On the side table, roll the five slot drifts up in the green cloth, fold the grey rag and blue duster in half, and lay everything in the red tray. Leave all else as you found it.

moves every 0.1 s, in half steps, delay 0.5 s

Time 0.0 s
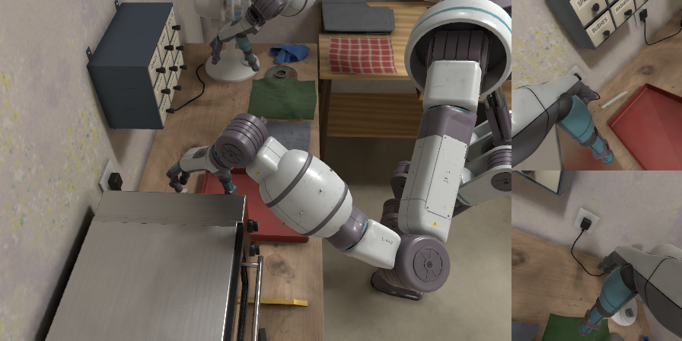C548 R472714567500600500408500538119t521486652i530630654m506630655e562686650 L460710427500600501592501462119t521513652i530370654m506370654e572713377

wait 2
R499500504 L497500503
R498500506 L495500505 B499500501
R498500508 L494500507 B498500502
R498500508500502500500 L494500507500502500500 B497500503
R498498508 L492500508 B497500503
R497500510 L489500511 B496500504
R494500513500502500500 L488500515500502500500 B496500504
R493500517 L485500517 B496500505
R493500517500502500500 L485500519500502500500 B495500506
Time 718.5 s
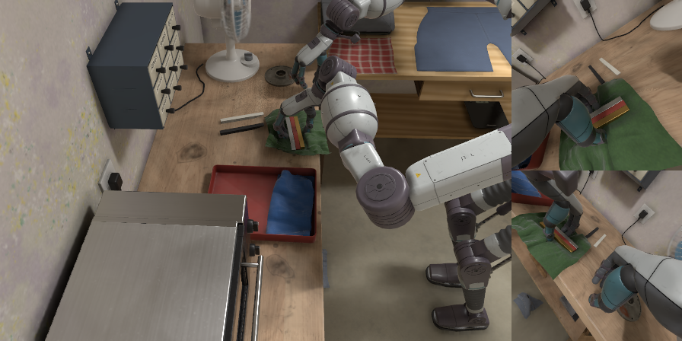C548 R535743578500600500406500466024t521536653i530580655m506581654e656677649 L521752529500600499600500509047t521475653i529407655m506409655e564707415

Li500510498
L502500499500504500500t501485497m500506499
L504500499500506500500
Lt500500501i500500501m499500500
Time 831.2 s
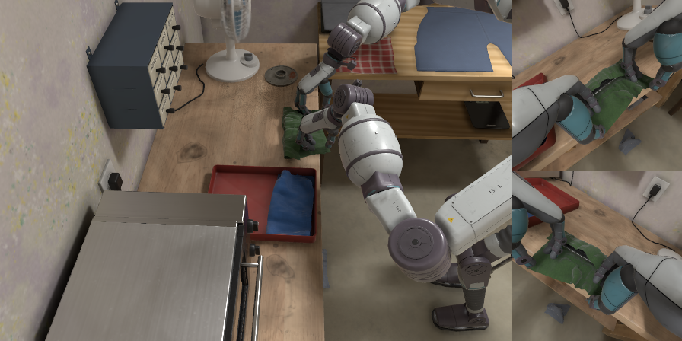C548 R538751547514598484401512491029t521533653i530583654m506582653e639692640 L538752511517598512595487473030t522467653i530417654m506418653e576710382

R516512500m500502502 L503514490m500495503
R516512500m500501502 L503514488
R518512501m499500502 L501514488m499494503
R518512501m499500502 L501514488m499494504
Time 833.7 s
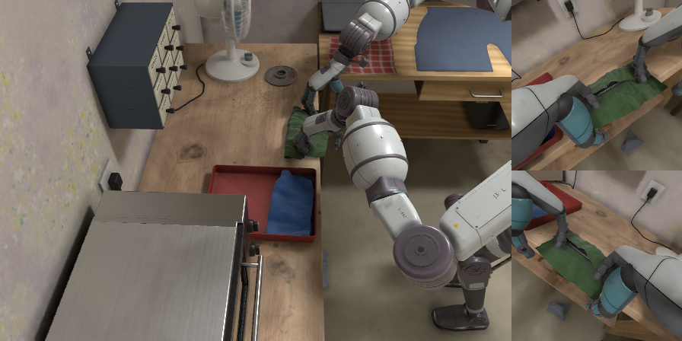C548 R546749547508598484401506491056t521521653i530595654m506600654e648689644 L540750507511598514596493474062t521479653i530405654m505390656e579711376

R509508496502502532500 L512506501504498532500
R512510495502502532500 L512510501504498532500
R511512497502502532500 L513512499502498532500e526530497
R511514499502504532500e534524497 L511514499502496532500e525528499
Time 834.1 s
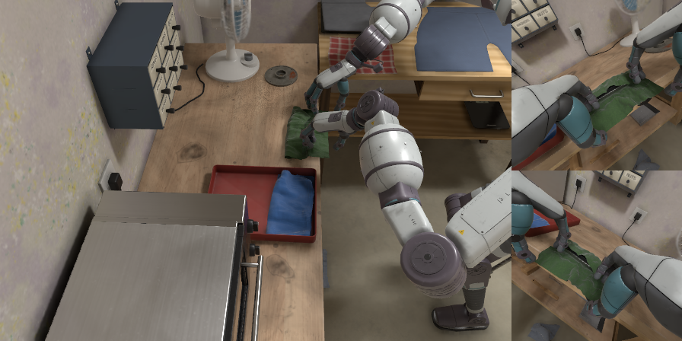C548 R546747546486598484402484489054t521520653i530595654m506596655e656689646 L542748507488598519595517472056t521480653i530405654m506403655e584714373

R511516499502504532500e533528494 L511516499504496532500e529530500
R511516499502504532500e533534492 L510518501504496532500
R511518499502504532500 L509520498502498532500
R506524500502504532500 L506524500502496532500
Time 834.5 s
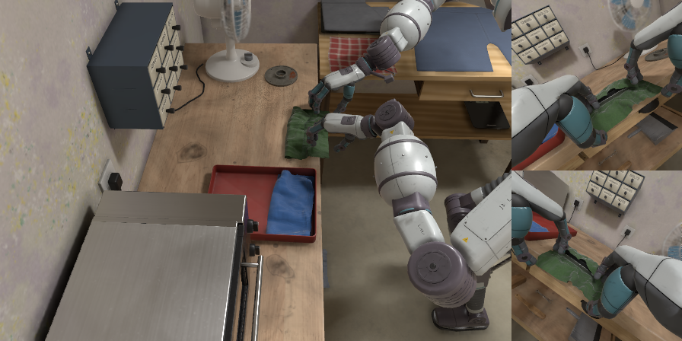C548 R547749545464592485408462490054t521520653i530595654m506596655e664694646 L544749508467592522589538474055t521480653i530405654m506404655e589721372

R504530499502504530500 L504530499502496530500
R502530501501504525500 L502532501502496523500
R502526501501504519500 L500524500502496517500e512518508
R500516500 L500514500501498511500
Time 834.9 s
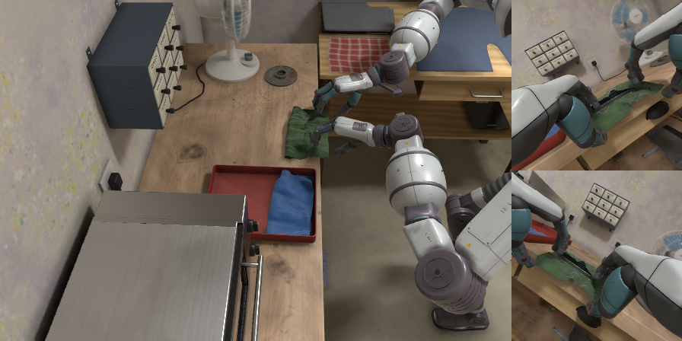C548 R549751545443581488419442491054t521520653i530595654m506596655e670700645 L545751507446581522578558478055t521480653i530405654m506404655e595727371

hold
hold
hold
R493504502501500502500 L494508500
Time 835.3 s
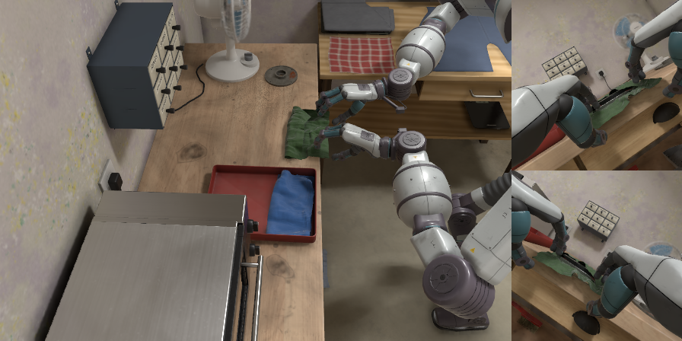C548 R549755545428569490431428493054t521520653i530595654m506596655e675710641 L545756507431569522566573481055t521480653i530405654m506404655e600733373

R485506502503500505500 L487516503498502501500
R479508502 L479514502
R474504503 L475508501500500500500
R472502503 L472502503
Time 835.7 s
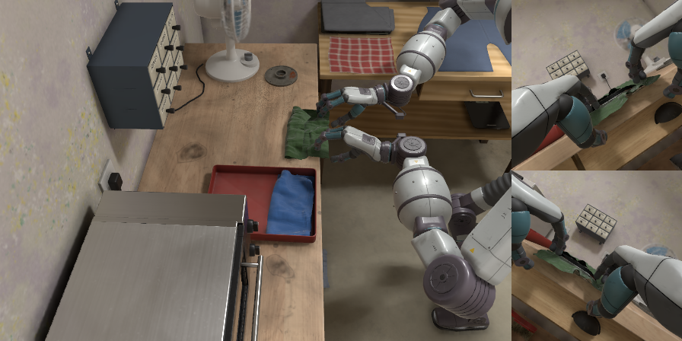C548 R549756545426567491433426493054t521520653i530595654m506596655e676710640 L545757507429566522564575481055t521480653i530405654m506404655e600733373

R475498501e482502497 L477498502e486490505
R481492501 L481492501
R489486501 L487484501
R496482501 L496476501
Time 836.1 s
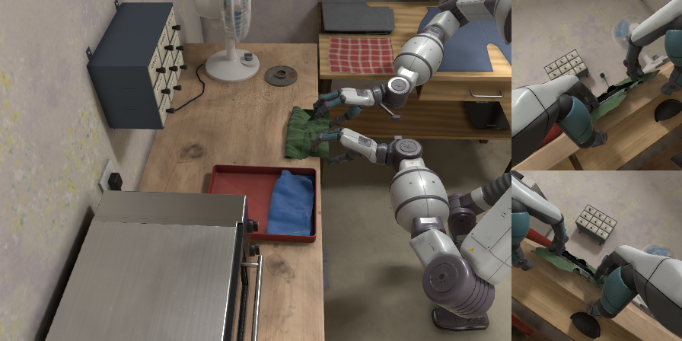C548 R546757545425566492435425492054t521520653i530595654m506596655e675712639 L542759508428566522563575480055t521480653i530405654m506404655e600733373

R498478501 L500470500
R498480499 L500472500
R500482500 L498478499
R500486500 L498484499e492492500
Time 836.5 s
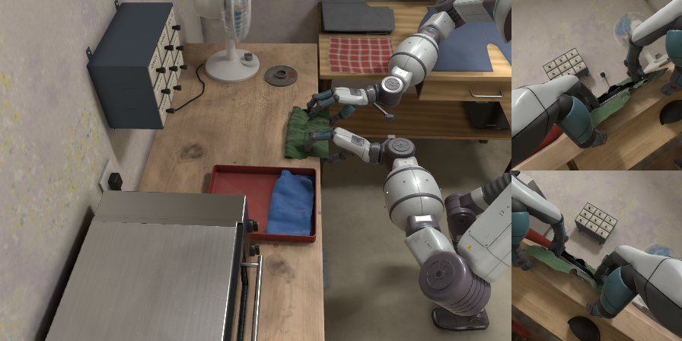C548 R541756546425566492435425492054t521520653i530595654m506596655e671713638 L537758508428566522563575480055t521480653i530405654m506404655e598732374

R500490500 L500490500e492492500
R500494500 L499494502
hold
hold
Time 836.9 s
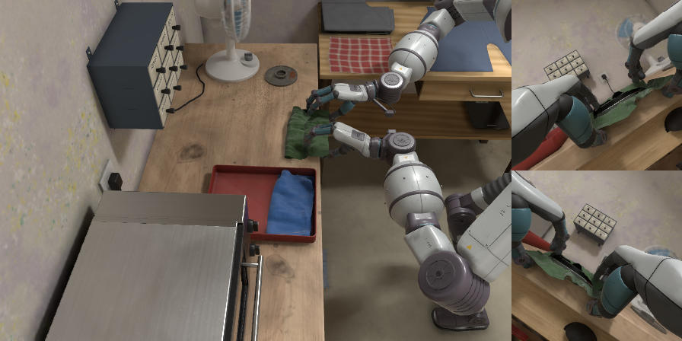C548 R540752546425566492435425492054t521520653i530595654m506596655e671711639 L537752508428566522563575480055t521480653i530405654m506404655e597730374

hold
Rt500503500i500497500m500496500 L504500499t500497500i500503500m500504500
R502502501498498501500t500504500i500495500m500495500 L506500500501500502500t500496500i500505500m500505500
R504502499t500504500m500495500 L504502499m500505500
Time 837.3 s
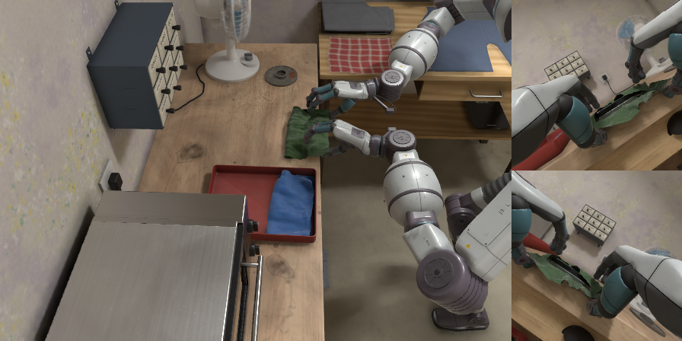C548 R540750546425566492435425492054t521520653i530595654m506596655e671711640 L537750508428566522563575480055t521480653i530405654m506404655e596729374

R506504500t500504500i500495500m500495500 L504504499t500496500i500505500m500505500
R504504499t500504500i500496500m500495500 L504504499i500505500m500505500
R504504501i500495500m500495500 L504504499t500497500i500505500m500505500
R504504501t500504500i500496500m500495500 L502504499t500497500i500505500m500505500
R504504501t500504500i500496500m500495500 L502504499t500497500i500505500m500505500
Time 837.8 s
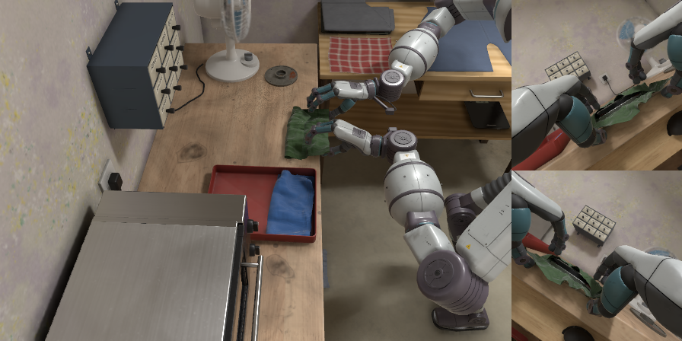C548 R541751546425565491435424492046t521524653i530591654m506591655e671710640 L538751508428565522563576481047t522476653i530409654m506409655e596730374

R504504501t500504500i500496500m500495500 L504504499t500496500i500505500m500505500
R504504501t500504500i500496500m500495500 L504504499i500505500m500505500
R504504499t500504500i500496500m500495500 L505504497t500496500i500505500m500505500
R504504499t500504500i500495500m500495500 L505504497t500496500i500505500m500505500
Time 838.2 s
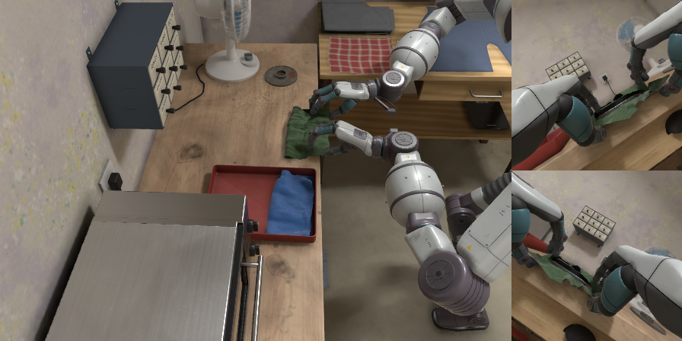C548 R542751546425565491435424492037t522528653i530585654m506585655e672710640 L538751508428565522563576481038t522473653i530415654m506415655e597731373

R504506499t500504500i500495500m500495500 L504504499t499496500i500505500m500505500
R504506501t500504500i500495500m500495500 L504504499t499496500i500505500m500505500
R504504501t500505500i500495500m500495500 L504506499t500496500i500505500m500505500
R504504501t500505500i500495500m500495500 L504506499t500496500i500505500m500505500
